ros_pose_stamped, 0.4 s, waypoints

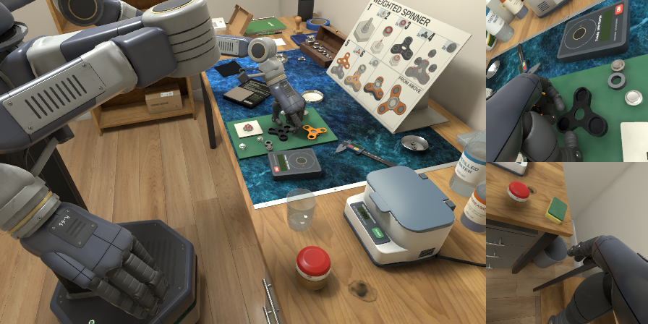R 267 -470 187, 0 0 -100, 94 -34 0, 96, tips 15 -12 123, 21 106 124, 4 106 125, -13 107 122, -28 104 102. L 598 83 11, -1 0 -100, -59 81 0, 18, tips 17 -24 106, 17 -70 107, 6 -43 74, -10 -40 66, -21 -40 59. Base. Camera 429 -732 594, 3 76 -65, 100 -9 -5
right_pose: {position: {x: 0.2666, y: -0.4705, z: 0.1868}, orientation: {x: -0.819, y: -0.573, z: 0.000, w: 0.002}}
right_gripper: {position: 0.0960}
right_thumb: {thumb_x: 0.0150, thumb_y: -0.0120, thumb_z: 0.1231}
right_index: {index_x: 0.0211, index_y: 0.1057, index_z: 0.1242}
right_middle: {middle_x: 0.0040, middle_y: 0.1063, middle_z: 0.1253}
right_ring: {ring_x: -0.0125, ring_y: 0.1067, ring_z: 0.1216}
right_little: {little_x: -0.0282, little_y: 0.1044, little_z: 0.1022}
left_pose: {position: {x: 0.5980, y: 0.0826, z: 0.0112}, orientation: {x: 0.311, y: -0.950, z: 0.000, w: 0.003}}
left_gripper: {position: 0.0178}
left_thumb: {thumb_x: 0.0167, thumb_y: -0.0236, thumb_z: 0.1064}
left_index: {index_x: 0.0169, index_y: -0.0696, index_z: 0.1073}
left_middle: {middle_x: 0.0062, middle_y: -0.0433, middle_z: 0.0739}
left_ring: {ring_x: -0.0096, ring_y: -0.0399, ring_z: 0.0657}
left_little: {little_x: -0.0212, little_y: -0.0396, little_z: 0.0593}
base: {forward: 0.0000, left: 0.0000, turn_left: 0.000}

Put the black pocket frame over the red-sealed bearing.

left_pose: {position: {x: 0.5980, y: 0.0825, z: 0.0035}, orientation: {x: 0.311, y: -0.950, z: 0.000, w: 0.003}}
left_gripper: {position: 0.0165}
left_thumb: {thumb_x: 0.0172, thumb_y: -0.0256, thumb_z: 0.1064}
left_index: {index_x: 0.0173, index_y: -0.0676, index_z: 0.1077}
left_middle: {middle_x: 0.0062, middle_y: -0.0433, middle_z: 0.0733}
left_ring: {ring_x: -0.0099, ring_y: -0.0396, ring_z: 0.0652}
left_little: {little_x: -0.0214, little_y: -0.0398, little_z: 0.0588}
base: {forward: -0.0001, left: 0.0002, turn_left: 0.000}
